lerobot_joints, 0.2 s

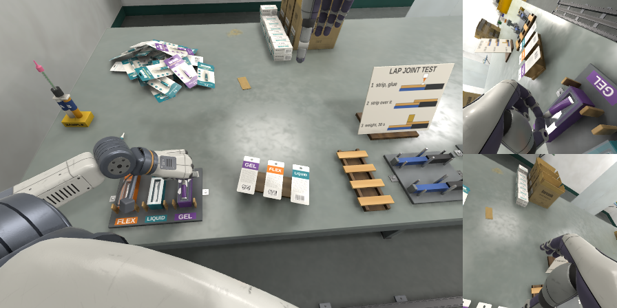R joints 115 7 -91 81 -102 86 -105, 583 68 402, 0 0 -100, 100 0 0, 96, tips 15 -12 123, 21 106 124, 4 106 125, -13 107 122, -28 104 102. L joints -33 56 10 132 62 -47 -45, 374 290 56, 33 10 -94, -46 89 -6, 0, tips 18 -38 106, 19 -52 107, 7 -45 63, -10 -43 56, -22 -42 51. Torso joints 715. Base. Camera 118 30 618, 55 24 -80, 40 -92 0
{"right_j1.pos": 114.8, "right_j2.pos": 7.4, "right_j3.pos": -91.2, "right_j4.pos": 81.4, "right_j5.pos": -101.5, "right_j6.pos": 85.6, "right_j7.pos": -105.3, "right_grip.pos": 100, "right_thumb_x.pos": 14.9, "right_thumb_y.pos": -12.0, "right_thumb_z.pos": 123.1, "right_index_x.pos": 21.1, "right_index_y.pos": 105.6, "right_index_z.pos": 124.2, "right_middle_x.pos": 3.9, "right_middle_y.pos": 106.3, "right_middle_z.pos": 125.3, "right_ring_x.pos": -12.5, "right_ring_y.pos": 106.7, "right_ring_z.pos": 121.6, "right_little_x.pos": -28.1, "right_little_y.pos": 104.4, "right_little_z.pos": 102.2, "left_j1.pos": -32.6, "left_j2.pos": 55.6, "left_j3.pos": 10.1, "left_j4.pos": 131.9, "left_j5.pos": 61.9, "left_j6.pos": -47.0, "left_j7.pos": -44.6, "left_grip.pos": 0, "left_thumb_x.pos": 17.6, "left_thumb_y.pos": -38.4, "left_thumb_z.pos": 105.5, "left_index_x.pos": 19.2, "left_index_y.pos": -51.5, "left_index_z.pos": 107.5, "left_middle_x.pos": 6.6, "left_middle_y.pos": -44.6, "left_middle_z.pos": 62.9, "left_ring_x.pos": -9.9, "left_ring_y.pos": -43.0, "left_ring_z.pos": 55.8, "left_little_x.pos": -21.7, "left_little_y.pos": -41.8, "left_little_z.pos": 51.1, "t1.pos": 715.3, "forward.pos": 0.0, "left.pos": 0.0, "turn_left.pos": 0.0}

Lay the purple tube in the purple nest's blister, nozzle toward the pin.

{"right_j1.pos": 114.7, "right_j2.pos": 7.4, "right_j3.pos": -91.2, "right_j4.pos": 81.5, "right_j5.pos": -101.6, "right_j6.pos": 85.5, "right_j7.pos": -105.3, "right_grip.pos": 100, "right_thumb_x.pos": 14.9, "right_thumb_y.pos": -12.0, "right_thumb_z.pos": 123.1, "right_index_x.pos": 21.1, "right_index_y.pos": 105.6, "right_index_z.pos": 124.3, "right_middle_x.pos": 3.9, "right_middle_y.pos": 106.3, "right_middle_z.pos": 125.3, "right_ring_x.pos": -12.6, "right_ring_y.pos": 106.7, "right_ring_z.pos": 121.6, "right_little_x.pos": -28.1, "right_little_y.pos": 104.3, "right_little_z.pos": 102.2, "left_j1.pos": -32.0, "left_j2.pos": 53.9, "left_j3.pos": 8.7, "left_j4.pos": 130.5, "left_j5.pos": 61.4, "left_j6.pos": -46.7, "left_j7.pos": -46.4, "left_grip.pos": 0, "left_thumb_x.pos": 18.2, "left_thumb_y.pos": -43.0, "left_thumb_z.pos": 103.2, "left_index_x.pos": 20.0, "left_index_y.pos": -46.5, "left_index_z.pos": 104.3, "left_middle_x.pos": 6.6, "left_middle_y.pos": -44.6, "left_middle_z.pos": 62.8, "left_ring_x.pos": -10.2, "left_ring_y.pos": -42.5, "left_ring_z.pos": 55.9, "left_little_x.pos": -21.0, "left_little_y.pos": -41.0, "left_little_z.pos": 51.0, "t1.pos": 716.3, "forward.pos": 0.0, "left.pos": 0.0, "turn_left.pos": 0.0}
